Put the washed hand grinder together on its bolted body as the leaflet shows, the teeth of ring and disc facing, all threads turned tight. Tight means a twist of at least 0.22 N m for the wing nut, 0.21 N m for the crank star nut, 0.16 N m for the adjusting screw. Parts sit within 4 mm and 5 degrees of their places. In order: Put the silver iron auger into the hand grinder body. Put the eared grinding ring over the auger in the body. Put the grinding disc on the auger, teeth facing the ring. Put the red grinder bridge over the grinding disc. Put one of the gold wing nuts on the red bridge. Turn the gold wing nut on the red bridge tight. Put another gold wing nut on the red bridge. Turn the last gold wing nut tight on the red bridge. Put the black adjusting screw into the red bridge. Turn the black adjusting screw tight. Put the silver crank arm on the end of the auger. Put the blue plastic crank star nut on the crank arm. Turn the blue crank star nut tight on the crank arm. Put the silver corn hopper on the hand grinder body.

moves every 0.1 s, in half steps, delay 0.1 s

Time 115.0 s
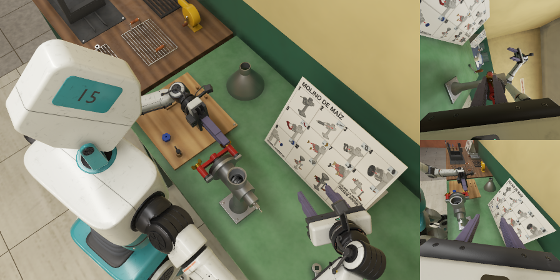C562 R547738335484564575598500521060e511747257 L491775390560501420491401492016e378789432

L500504500543500445500
L500504500540500448500
L500504500533500460500
L500504500524500471500
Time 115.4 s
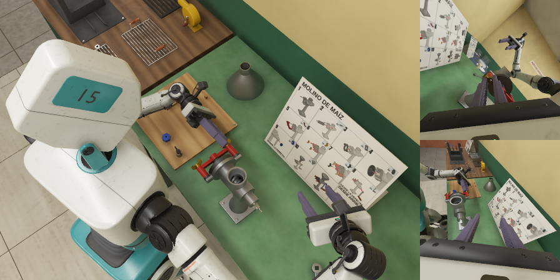C562 R547738335484564575598500521060e511747257 L491775390561500420454418465016e378791429

L500504500519500478500
L500500500495500505500
L500500500490500513500
hold
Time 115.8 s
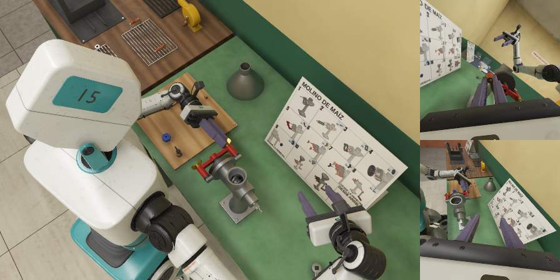C562 R547738335484564575598500521060e511747257 L491775390561500420446426459016e378791428

hold
hold
L500500500505500495500
L500500500512500487500
L500500500510500487500
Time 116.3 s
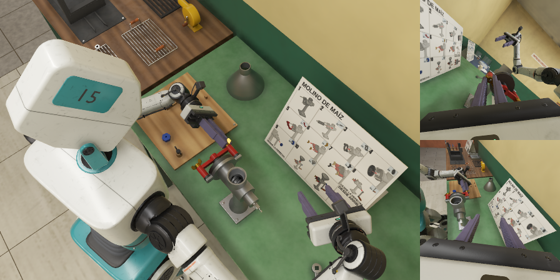C562 R547738335484564575598500521060e511747257 L491775390561500420447426459016e378791429

hold
L500500500
hold
L500500500504500497518
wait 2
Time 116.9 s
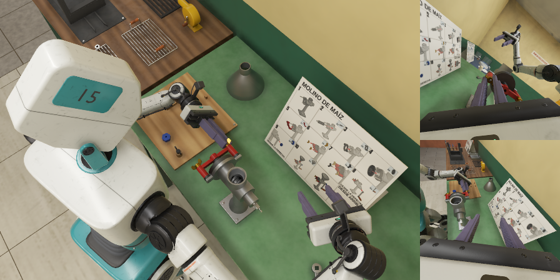C562 R547738335484564575598500521060e511747257 L491775390561500420444429457016e378791429

L500500500502500496500
hold
hold
L498500502
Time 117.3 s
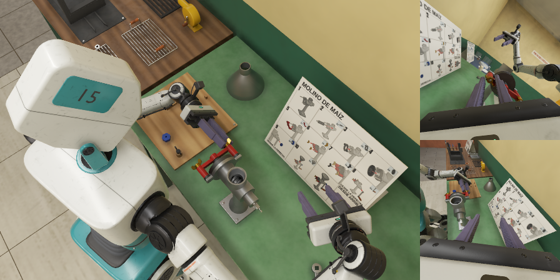C562 R547738335484564575598500521060e511747257 L491775390561500420444429457034e379791429

L488500515
L476500531502500500500
L461508542512500501500
L453516541524502503497
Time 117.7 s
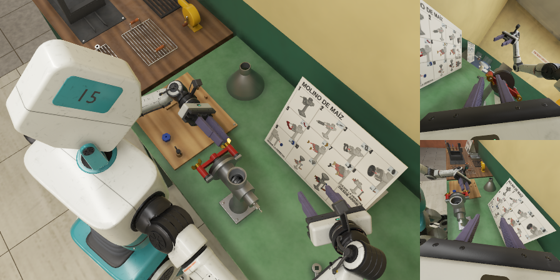C562 R547738335484564575598500521060e511747257 L489775394561501421444430456034e376791430

L452526529539504507500
L454536513551506512500
L455540505557508513500
L453540506559510513500
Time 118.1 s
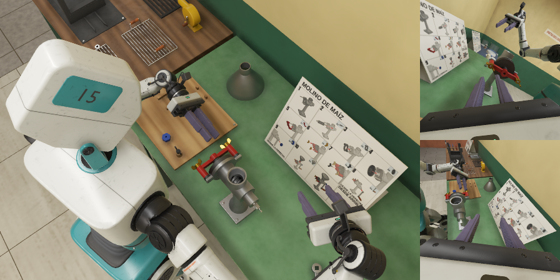C562 R547738335484564575598500521060e511747257 L479781400559526423446442439031e368784439

L453540508559512515500
L453538508556516517500
L452538510556518517500e519460528
L452536512554520519500
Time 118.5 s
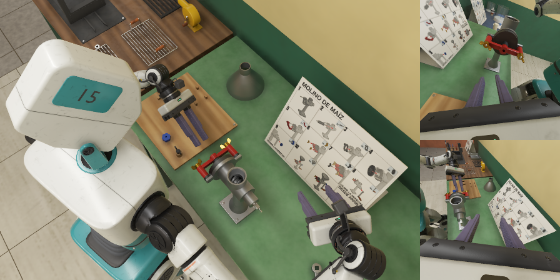C562 R547738335484564575598500521060e511747257 L468789401548562438444467424031e366774448

L450534512552522520500
L450532512552524522500
L450532512551526524500
L450530512549526526500
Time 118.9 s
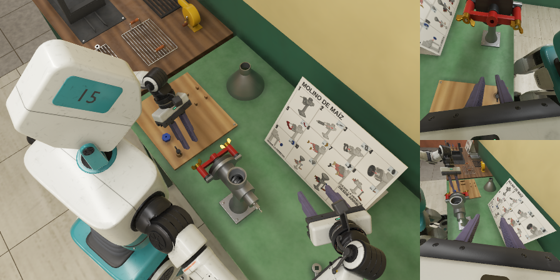C562 R547738335484564575598500521060e511747257 L458797404529588463435489425031e373766453

L454526513541522525500
L462520512534520522500e543452509
L471514509524516517500e535444512
L479510506519512512500e527452509
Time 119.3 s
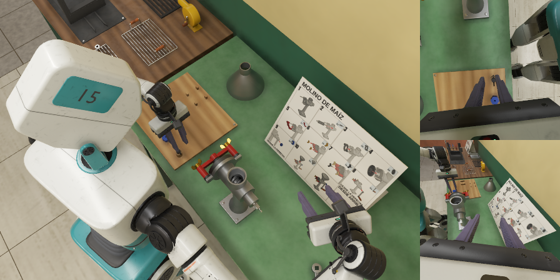C562 R547738335484564575598500521060e511747257 L448803407508599490424500435031e383757455

L486506502511508509500e520466504
L492502501505504507500e512476503
L496502502e504488502
L500500500500500500500
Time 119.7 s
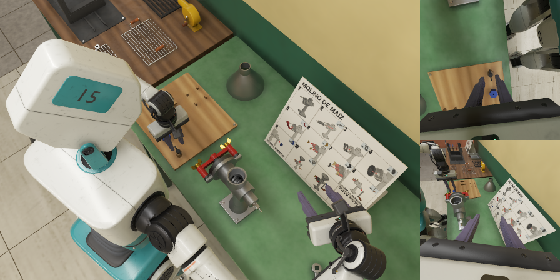C562 R547738335484564575598500521060e511747257 L444804408500600500420500440031e388749456

hold
hold
hold
L500528498500498500500
L498552498500496500500
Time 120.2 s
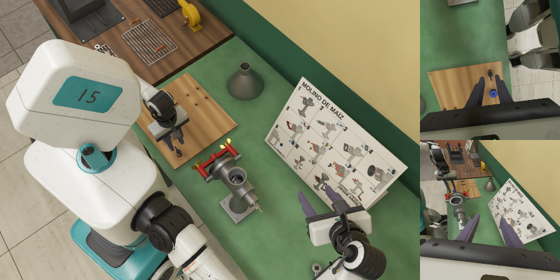C562 R547738335484564575598500521060e511747257 L444804408500600500420500440031e388748456

L498554500
L500542500
L500530500
L500518500
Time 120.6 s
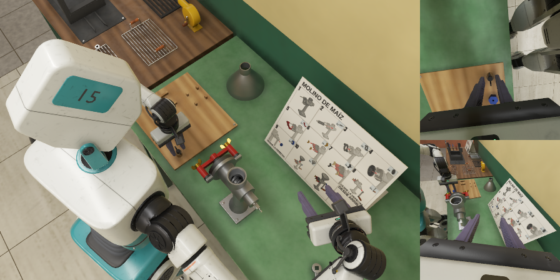C562 R547738335484564575598500521060e511747257 L444815408500600500421500439031e386753455

L500508500
L500502500
hold
L500500500500500500469
hold
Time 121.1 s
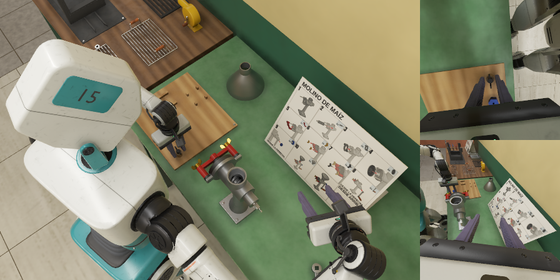C562 R547738335484564575598500521060e511747257 L444817408500600500421500439031e386755455

hold
hold
hold
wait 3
L500480500
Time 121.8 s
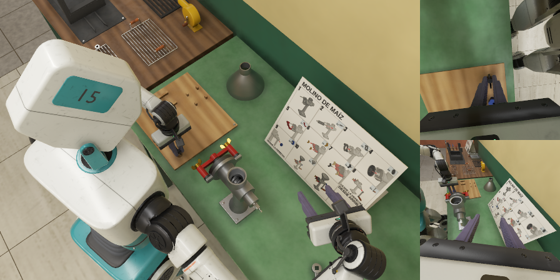C562 R547738335484564575598500521060e511747257 L444817408500600500421500439015e386755455

L500456500
L502432498496496498500
L506420497493492495500
L513428493483482490500
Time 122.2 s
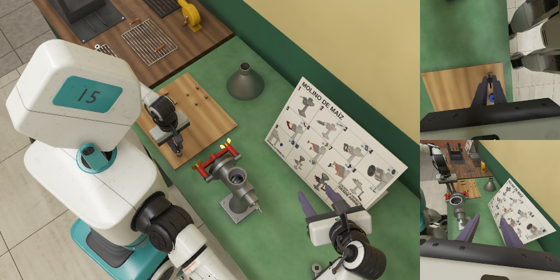C562 R547738335484564575598500521060e511747257 L445808407501600499421500438015e387751456

L520446488472472485500
L526464485460462481500
L530474483452458478500
L532478484448456480500
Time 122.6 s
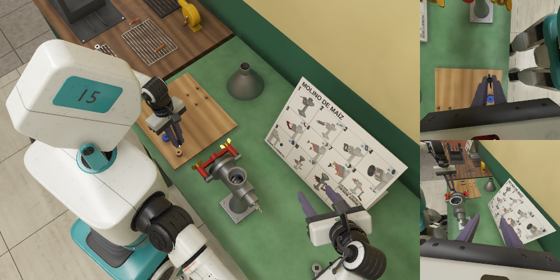C562 R547738335484564575598500521060e511747257 L448796405514597481435494424015e379750458

L532476482446456483500
L532476484441460487500
L532474484439462491500
L530472485438466493500
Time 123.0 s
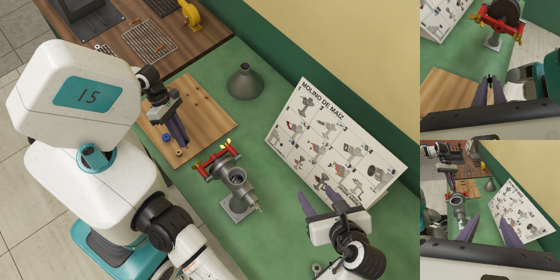C562 R547738335484564575598500521060e511747257 L455791401536580452459467415015e363759457

L530470485436470494500
L530470487434472498500
L527470489431476502500
L525470489431482502500
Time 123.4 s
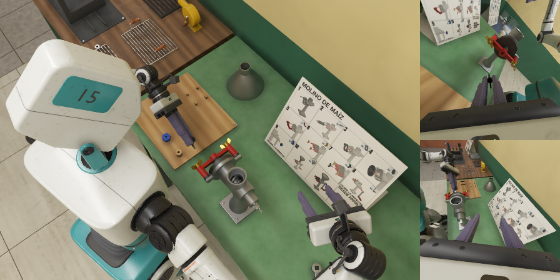C562 R547738335484564575598500521060e511747257 L462784398552549430477430433015e354769451

L525470489431486502500
L528470485437490503500
L531474479447494504500
L532484470467498504500
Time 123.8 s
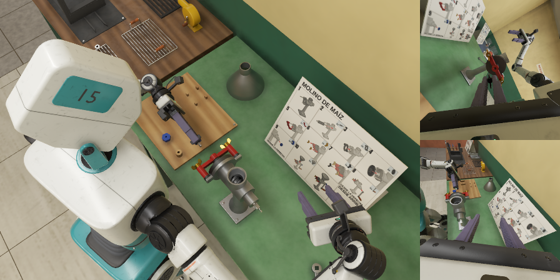C562 R547738335484564575598500521060e511747257 L468777396560512421485405474015e353780442

L528494465484500502500
L524498469
L517500476
L512500483
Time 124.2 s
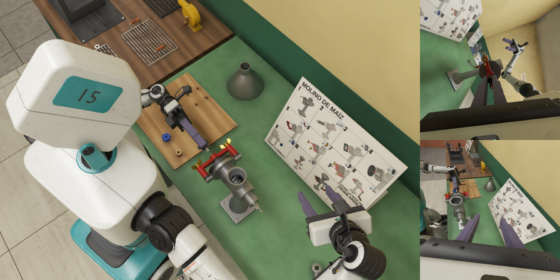C562 R547738335484564575598500521060e511747257 L474775389560500420486401490015e359785438

L507500491
hold
hold
L500500500
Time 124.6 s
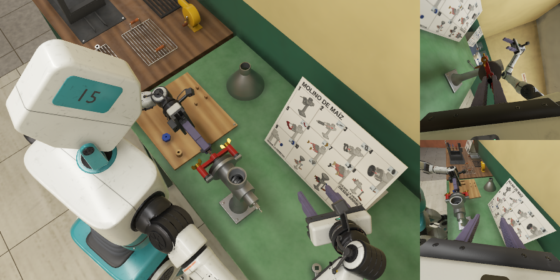C562 R547738335484564575598500521060e511747257 L476775387560500420486401490015e361786438

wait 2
L500500498
L502500496
L505502495
L507502493502498500500
L507500491
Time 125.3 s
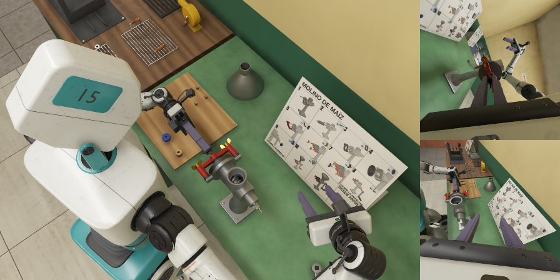C562 R547738335484564575598500521060e511747257 L477776386560500420486401489015e361786438

L505498491
L505500493
L507502493
L507502493
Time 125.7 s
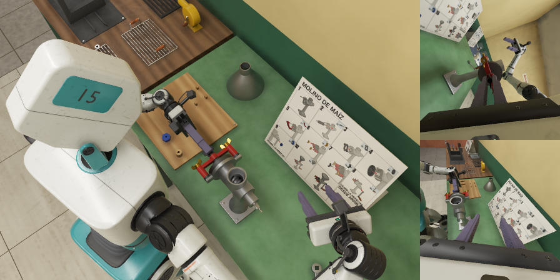C562 R547738335484564575598500521060e511747257 L478775384561501421487402489015e362786438

L507500491
hold
L500500500
L500500500500500500500
